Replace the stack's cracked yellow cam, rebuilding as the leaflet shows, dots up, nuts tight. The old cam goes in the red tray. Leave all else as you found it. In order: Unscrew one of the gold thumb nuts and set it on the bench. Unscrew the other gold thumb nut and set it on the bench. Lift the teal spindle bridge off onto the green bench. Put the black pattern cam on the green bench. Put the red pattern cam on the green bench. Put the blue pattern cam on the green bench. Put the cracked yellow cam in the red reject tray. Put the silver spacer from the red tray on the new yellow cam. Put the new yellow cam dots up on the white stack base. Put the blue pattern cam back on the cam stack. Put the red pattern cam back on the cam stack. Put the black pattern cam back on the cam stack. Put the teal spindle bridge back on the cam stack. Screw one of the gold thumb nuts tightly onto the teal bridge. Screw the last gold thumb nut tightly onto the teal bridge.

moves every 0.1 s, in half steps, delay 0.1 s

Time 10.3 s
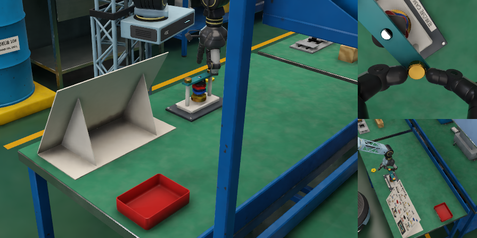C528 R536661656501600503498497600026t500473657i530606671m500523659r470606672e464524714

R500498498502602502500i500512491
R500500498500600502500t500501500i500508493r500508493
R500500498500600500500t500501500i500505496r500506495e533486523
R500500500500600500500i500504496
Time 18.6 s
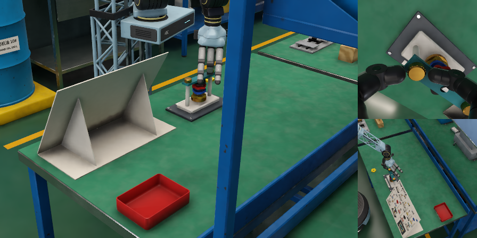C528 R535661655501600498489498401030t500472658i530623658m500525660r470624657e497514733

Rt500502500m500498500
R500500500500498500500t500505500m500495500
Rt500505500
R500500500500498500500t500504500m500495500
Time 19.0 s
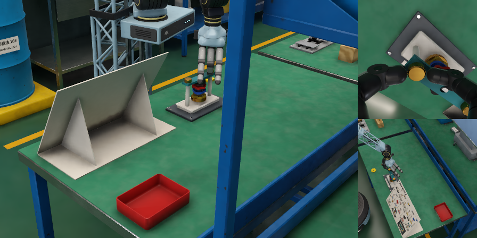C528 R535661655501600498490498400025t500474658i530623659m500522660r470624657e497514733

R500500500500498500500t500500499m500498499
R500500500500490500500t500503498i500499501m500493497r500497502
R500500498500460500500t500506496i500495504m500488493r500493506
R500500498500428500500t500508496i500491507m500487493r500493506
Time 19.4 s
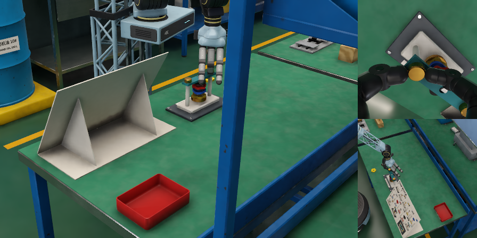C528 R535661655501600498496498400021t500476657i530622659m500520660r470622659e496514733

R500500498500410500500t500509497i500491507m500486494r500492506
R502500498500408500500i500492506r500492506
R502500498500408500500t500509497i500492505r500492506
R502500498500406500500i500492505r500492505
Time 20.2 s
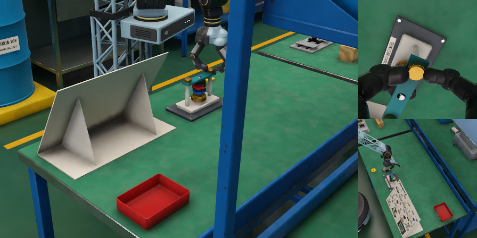C528 R536661655503600500596497472019t500477657i530602673m500518659r470604672e485516727

R504502500500402500500r500494503
R504502500500400498500r500495502
R502502500500398498500e459516476
R502502500500400500500
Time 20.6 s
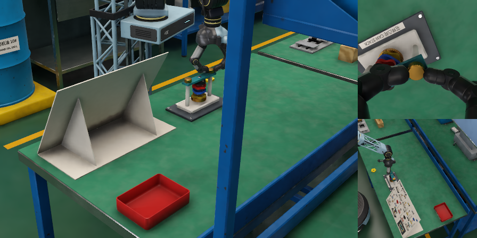C528 R536661655503600502591496541018t500477657i530600675m500518660r470596675e478518723

R502502500500400500500
R502502502500398498500
R502502502500398498500
R502502502500398500500e459522472
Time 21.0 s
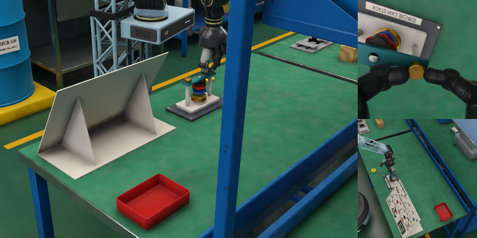C528 R536661655502600503541496591018t500477657i530600675m500519660r470595676e471521718

R500502502500396500500
R500502502500394498500
R500504502500394498500
R500502502500402500500
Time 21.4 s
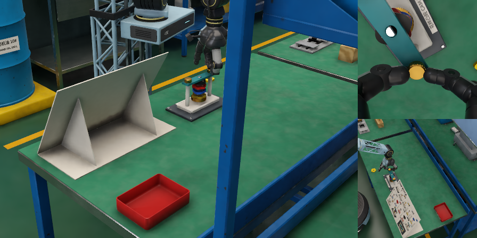C528 R536661656500600503468497595018t500477657i530600675m500519660r470595676e462525713

R500502500500438500500
R500504500500476500500
hold
hold
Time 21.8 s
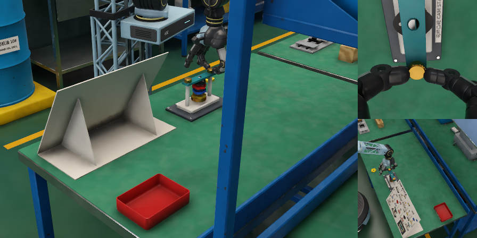C528 R536661656499600502435498576018t500477657i530600675m500519660r470595676e457529709

R502502500t500505497m500489495
Rt500502499m500496498
R502502500500504500500t500499500m500499500
R500500500500512500500m500501500
R502500500500544500500t500499500
R502500500500582500500t500499500
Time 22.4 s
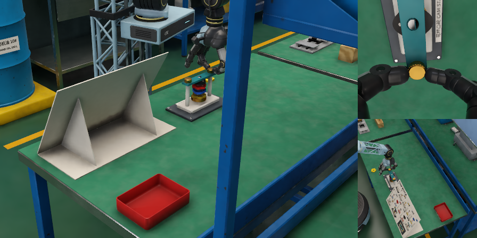C528 R536661656499600502438498578021t500476657i530600675m500520660r470595676e457528710

R502500498500602502500t500497500m500502500e537478520
R500500498502606502500t500494500i500508495m500505499r500510495
R500500496502606500500i500514491m500505500r500519489
R502500498500604500500t500497501i500515490m500503500r500520488
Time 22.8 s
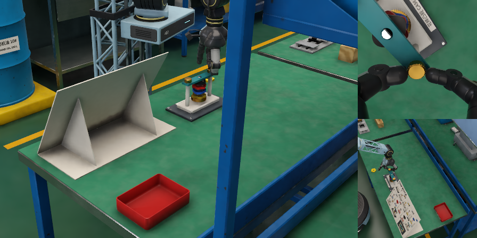C528 R536661656500600503498497600026t500474657i530601674m500523660r470597675e464524714

R502498500500602500500t500500501i500514490r500518488
R500500498500600500500i500512491r500511492
R498500498500600502500i500509493r500508494
R498500498500600502500t500501500
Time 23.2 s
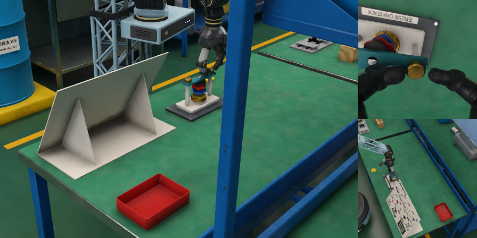C528 R537661655503600503566496575031t500471658i530619662m500525660r470620661e472520719

R500498498500600500500i500502498r500503498
R498498498500600500500
R498500500500598500500i500502498
R498500500500598500500r500501499
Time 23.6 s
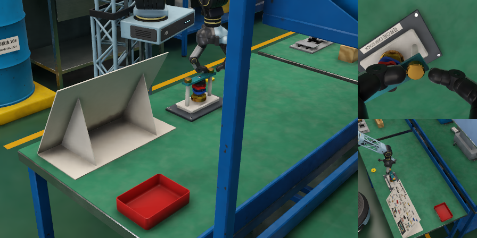C528 R536661655503600501599496513030t500472658i530622659m500525660r470624658e480517724

R498500500500596500500r500502498e527492517
R498500500502596500500
R498500500502596502500
R498498502500596502500
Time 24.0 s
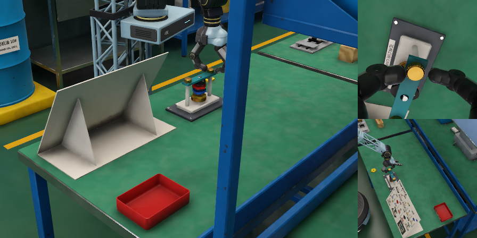C528 R536661655503600499584497446030t500472658i530623659m500525660r470623659e486515728

R498498502500594500500
R498500502500592500500
R498502502500592502500
R500500504500586502500
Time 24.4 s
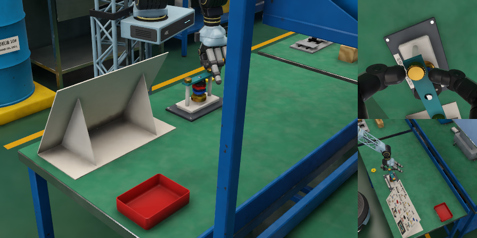C528 R535661655502600498531498405030t500472658i530623659m500525660r470623659e493514731

R500498502500556500500
R498500500500522500500
hold
hold
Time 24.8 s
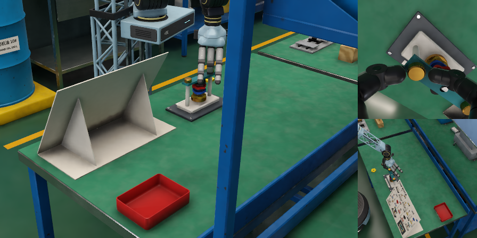C528 R535661655501600498490498401030t500472658i530623659m500525660r470623659e497514734

Rt500502500i500502498m500499500r500502498
R500500500500498500500t500505500m500495500
hold
R500500500500498500500t500504500m500495500
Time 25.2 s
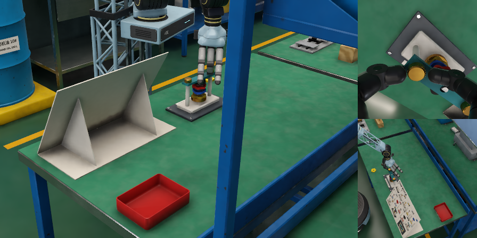C528 R535661655500600498490498400028t500473658i530622659m500524660r470622659e497514733

R500500500500496500500t500499500m500499500
R500500500500490500500t500502498i500501499m500495497r500501499
R502500500500462500500t500505496i500497502m500490494r500497503
R502500498500430500500t500508496i500493505m500487494r500493506e471502487
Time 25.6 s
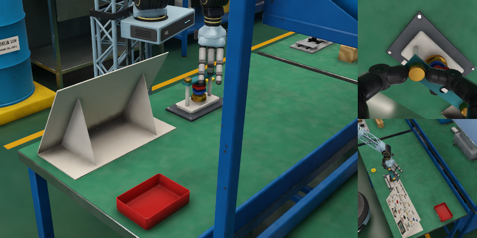C528 R535661655501600498494498400023t500475658i530621660m500521660r470622660e497514733

R500500498500410500500i500492506m500489495r500491507
R500500498500406498500t500508497i500495504m500488495r500491506
R502500498500406498500t500509497i500498501r500493505
R502500498500406500500r500494504
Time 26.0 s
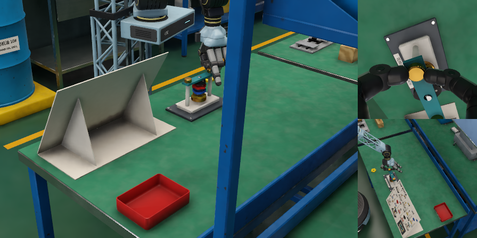C528 R536661655502600498549498413019t500476657i530609670m500518658r470612667e491515731

R502500498498404500500t500509496r500492505
R502502498498402500500i500502498r500495503
R502502498500402498500r500496502e461510476
R504502498500404500500r500497502
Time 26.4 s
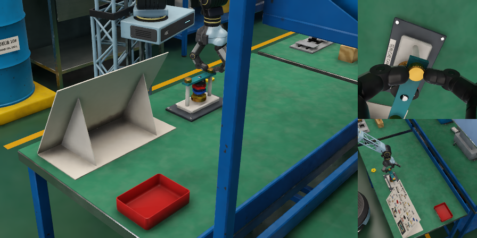C528 R536661655503600499593497464018t500477657i530603673m500518659r470604672e485516728

R504500498500402500500
R504502500500400500500r500497501
R504502500500400498500r500499500
R504502500500400498500e459516472
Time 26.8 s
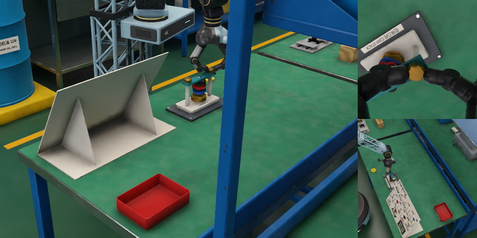C528 R536661655503600501595497532018t500477657i530602674m500518659r470601674e478518723

R504502500500398500500m500488495r500497501
R504502500500398500500
R504502502500398500500
R504502502500398500500r500496501
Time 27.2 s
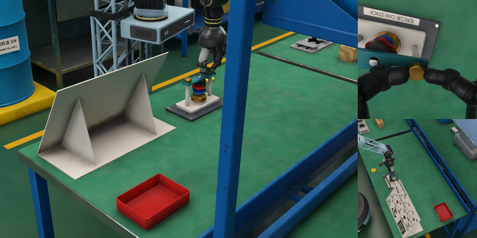C528 R536661656502600503549497587018t500477657i530602674m500518659r470598675e470521718

R504502502500396500500
R504502502500394500500e457528468
R502504502500394500500
R502504502500402500500
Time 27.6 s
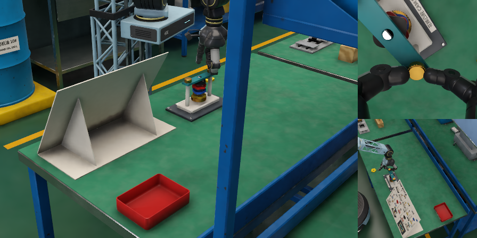C528 R536661656500600503477497597018t500477657i530602674m500519659r470594676e462525713

R502504502500436500500
hold
hold
hold
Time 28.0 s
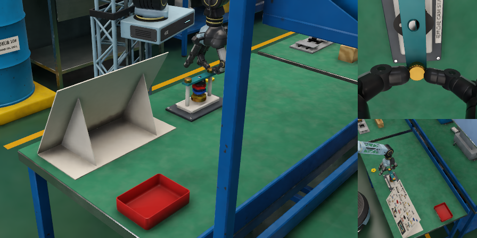C528 R536661656499600502435498576018t500478657i530602674m500519659r470594676e456529709

Rt500504498i500503498m500493497
R502502502t500501500i500501500m500499500
R502502502500504500500t500499500m500500501
R502502502500512500500t500499500m500500499
R502502502500546500500t500499500m500500499
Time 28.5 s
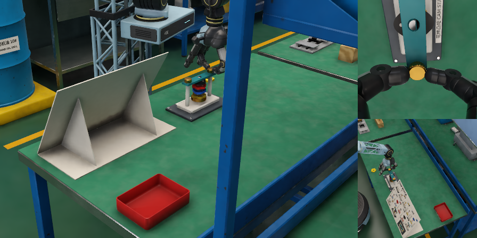C528 R536661656499600502436498577020t500477657i530601674m500521660r470594676e456529709

R504500500500582500500t500498500m500501500r500502499
R504500500502602500500t500495500i500504498m500504500r500506498
R502500498502606500500t500495500m500505500
R500500496500606502500t500497500m500503500
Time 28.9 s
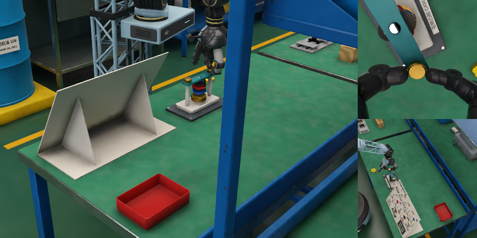C528 R537661656501600503479497598024t500475657i530603673m500522660r470596675e462525713

R500498498500604502500i500509494r500511494
R500498498500602500500t500500501i500512492r500516490e533484523
R498500498500600500500i500516488r500516489
R500500498500600500500i500510492r500514489
